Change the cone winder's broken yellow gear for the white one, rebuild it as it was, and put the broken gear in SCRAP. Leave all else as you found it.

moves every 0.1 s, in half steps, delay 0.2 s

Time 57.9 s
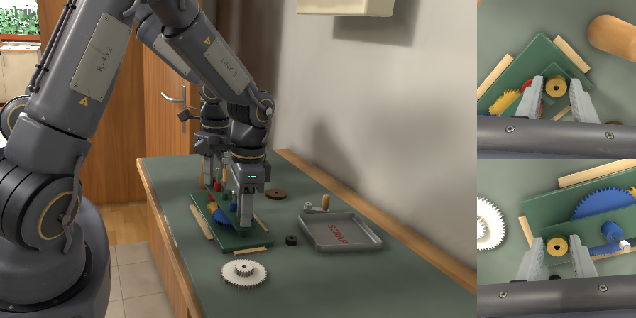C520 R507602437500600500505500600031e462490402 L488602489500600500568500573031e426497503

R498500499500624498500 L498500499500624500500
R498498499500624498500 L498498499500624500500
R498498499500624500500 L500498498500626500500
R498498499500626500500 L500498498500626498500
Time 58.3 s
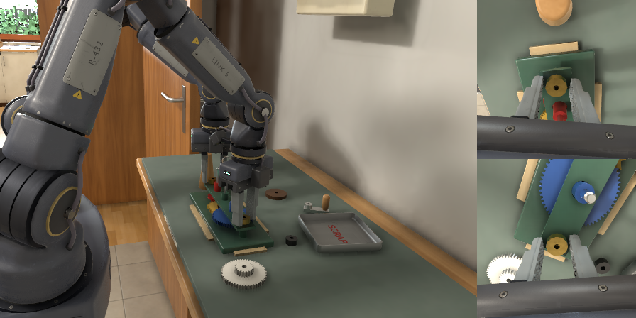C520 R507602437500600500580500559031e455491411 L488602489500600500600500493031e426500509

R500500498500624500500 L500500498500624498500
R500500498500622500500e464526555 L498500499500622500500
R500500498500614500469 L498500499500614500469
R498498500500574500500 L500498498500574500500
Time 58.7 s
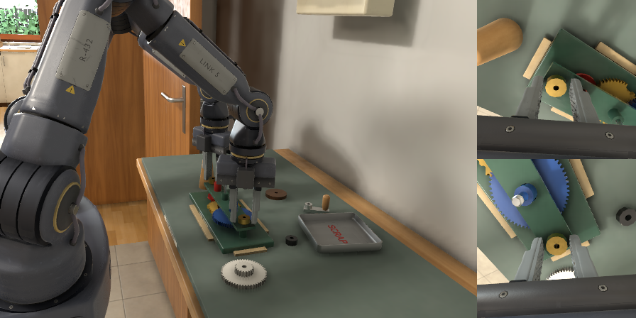C520 R507602437500600500596500473031e447495421 L488602489500600500556500417031e425505515

L498498499500528500500
hold
hold
hold
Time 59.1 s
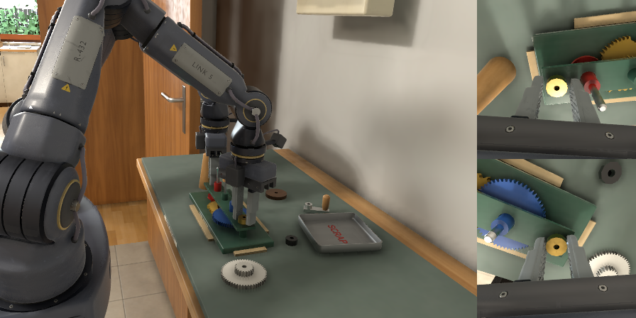C520 R507602438500600500576500434024e445498425 L488602489500600500515500401025e425506517

R497500497500492500500 L500498498502492500500
R497500497500450500500 L500498498502450500500
R497500497500404500500 L500498498500404500500
R497500497500380500500 L500498498500380500500
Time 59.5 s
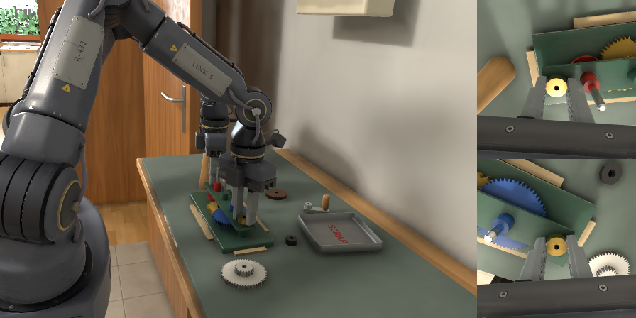C520 R507602438500600500579500439024e446497423 L488602489500600500521500402023e425505516

R497500497500376500500 L500498498500376500500
R499500496500376500500 L500498498500376500500
R499500496500374500500 L500498498500376500500
R499500496500372500500 L500498498500376500500
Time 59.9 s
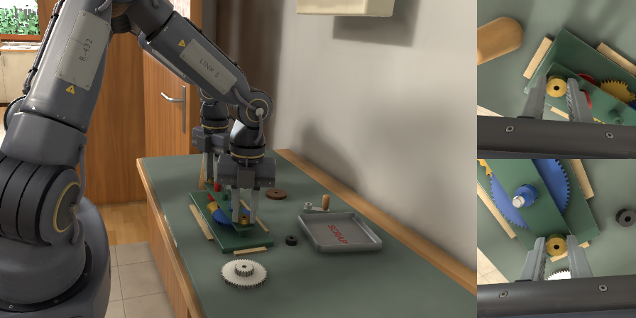C520 R507602438500600500598500517024e453492414 L488602489500600500587500450023e426501510

R499500496500374502500 L498498499500376500500
R499500496500376502500 L498498499500376500500
R499500496500374500500 L498498499500374500500
R499500496500374500500 L498498499500374502500
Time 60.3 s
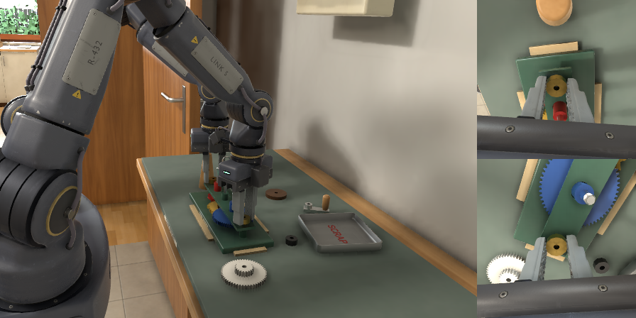C520 R507602438500600500547500588024e460490404 L488602489500600500593500537023e426497504

R499500496500376500500 L498498499500376502500
R499498496500378500500 L498498499500378500500
R500498498500376500500e528504472 L500498498500376500500
R500498498500378500500 L500498498500378500500e506494476
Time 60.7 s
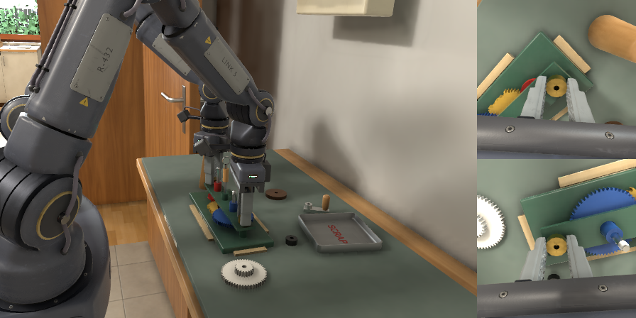C520 R507602438500600500459500591024e467490396 L488602489500600500528500596023e427494497

R500498498500376500500 L500498498500376500500
R500498498500376500500 L500498498500376500500
R498498499500376500500 L500498498500376500500
R498498499500374500500 L500498498500374500500
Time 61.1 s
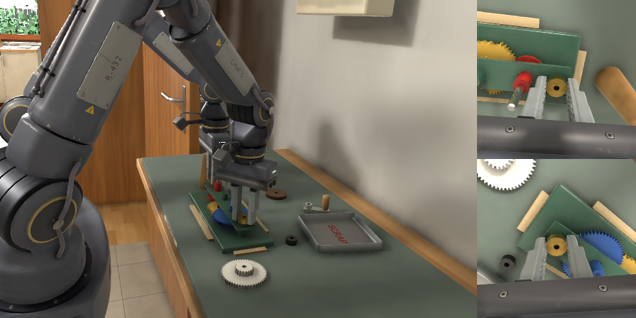C520 R507602438500600500403500526024e472491390 L488602489500600500443500583023e428493491

R498498499500376500500 L500498498500376500500
R498498499500376500500 L500498498500378500500
R497498497500374500500 L500498498500374500500
R497498497500374500500 L500498498500374500500
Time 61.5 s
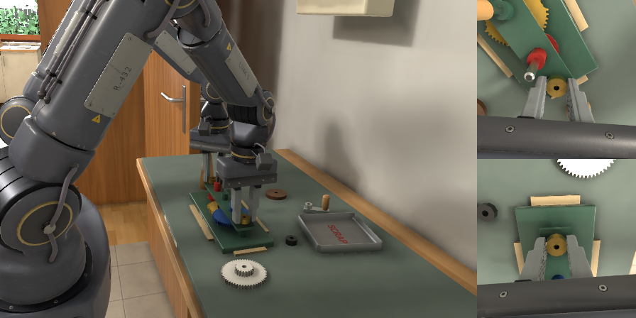C520 R507602438500600500419500441024e478494384 L488602489500600500400500508023e429491483

R497498497500376500500 L500498498500376500500
R497498497500378500500e521512484 L498498499500378500500
R497498497500376500500 L498498499500374500500
R497498497500376500500 L498498499500376502500
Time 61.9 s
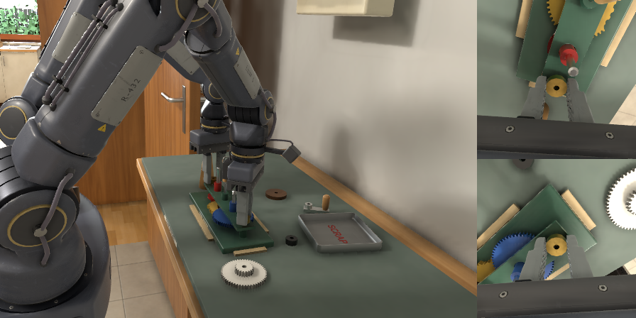C520 R507602438500600500497500400024e483496380 L488602489500600499433500426023e431491474

R497498497500384500500 L498498499500384502500e521512437
R497498497500424500500 L500498498500426500500
L500498498500472500500
hold
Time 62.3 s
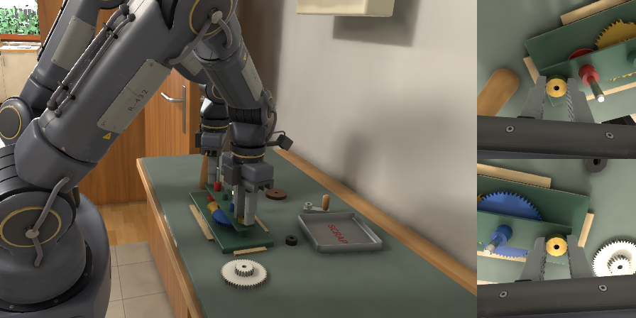C520 R507602438500600500572500431024e486499376 L488602489500600500510500401023e434492463

R497498497498500500500
hold
hold
R497498497500502500510 L500498498500502500510
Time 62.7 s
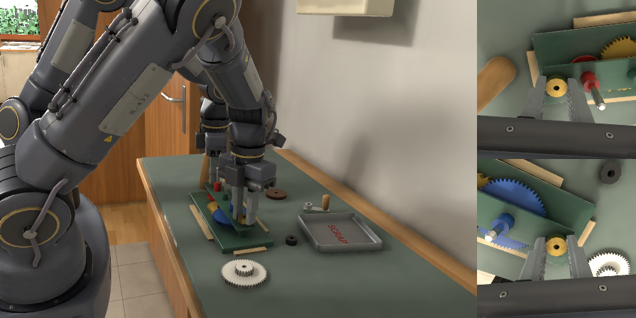C520 R507602438500600500576500435024e487499376 L488602489500600500516500401023e434492463

R497498497500502500507 L500498498502502500508
hold
hold
hold
hold
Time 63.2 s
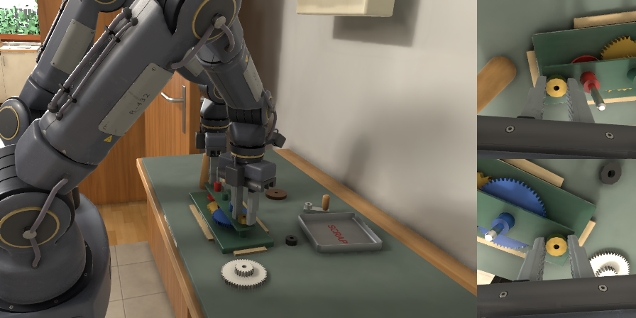C520 R507601437500600500576500435031e486499375 L488602488500600500516500401031e434492462

R498500500500510500500 L496500501500508500500
R498500500500550500500 L496500501500550500500
R498500500500594500500 L498498500500596500500
R498498500500620500500 L498498500500620500500
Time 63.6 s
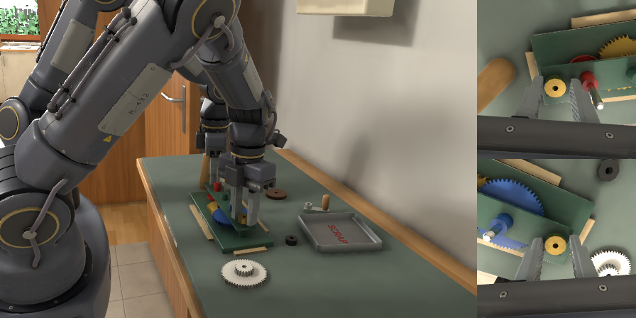C520 R507602437500600500566500425031e486498376 L488602488500600500502500400031e434492464

R498498500500624500500 L498498500500624500500
R498498500500624500500 L498498499500624500500
R498498500500624500500 L498498499500624500500
R498498499500624500500 L498498500498622500500
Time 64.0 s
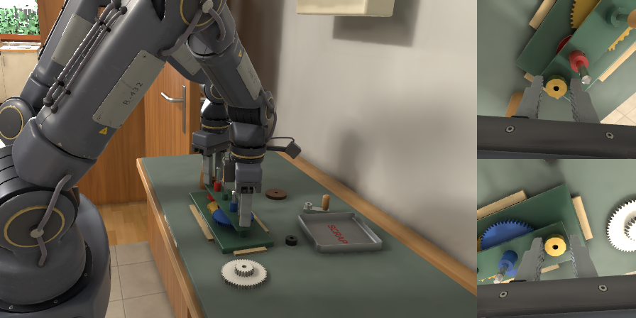C520 R507602437500600500484500401031e481495381 L488602488500600500424500435031e431491474

R498498499500624500500e474486529 L498498500498622500500
R498498499500622500500 L498500500500622500500
R498498500500624500500 L498500499500624500500
R498500499500622500500 L498498499500622500500
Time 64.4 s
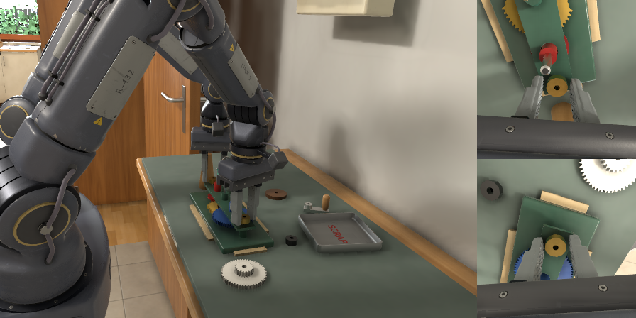C520 R507602437500600500413500451031e476492386 L488602489500600500402500519031e430491484

R500500500500624500500 L498498499500624500500
R498498499500622500500 L498498499500624500500
R498498499500624500500 L500500500500624500500
R498500499500626500500 L500498500500624500500
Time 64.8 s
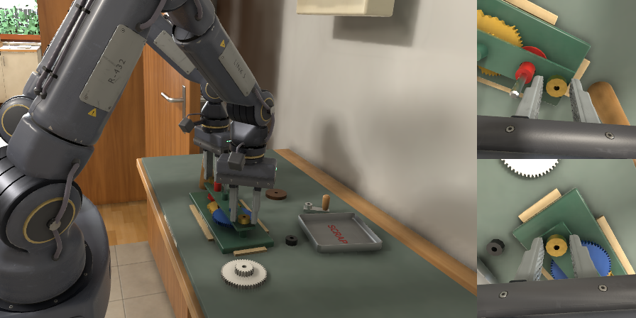C520 R507602437500600500407500536031e471491391 L488602488500600500453500588031e428493491

R500500500500622500500 L498498499500622500500
R500498500500626500500e469498539 L498498499500626500500
R498498499500622500500 L498500499500622500500
R498498499500624500500 L498500499500624500500
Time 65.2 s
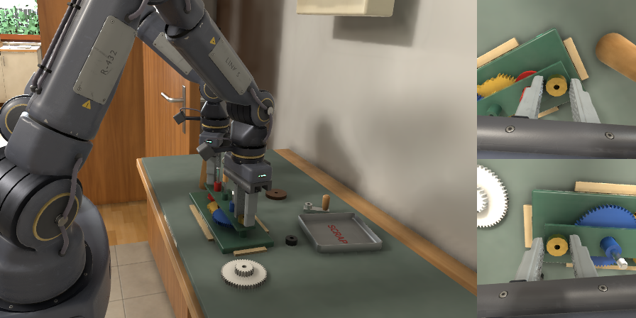C520 R508602437500600500471500596031e465490398 L488602489500600500540500592031e427495498

R498498499500624500500 L498498499500626500500
R498500499500622500500 L500498498500622500500
R498500499500622500500 L500500498500622500500
R500500498500624500500 L500500498500624500500
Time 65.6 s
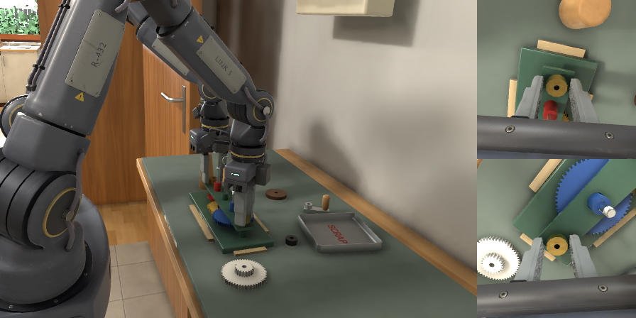C520 R507602437500600500557500582031e459490406 L488602489500600500597500526031e426498505

R500498498500624500500 L498498499500626500500
R498498499500622500500e461518551 L498498499500624500500
R498498499500626500500 L498498499500624500500
R498500499500622500500 L498500499500622500500
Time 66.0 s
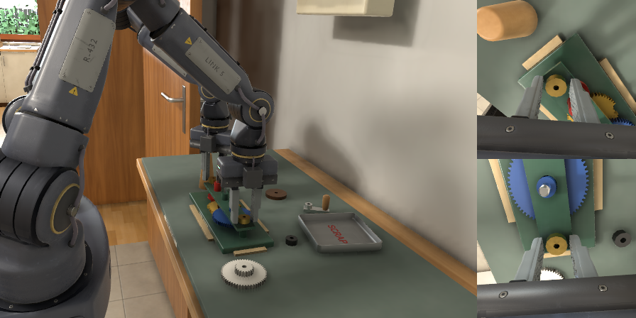C520 R507602437500600500600500506031e451493415 L488602489500600500580500440031e425501511

R500500498500614498469 L500500498500616500469
R500500498500574498500 L500500498500574500500
R500498498500528500500 L500498498500528500500
hold
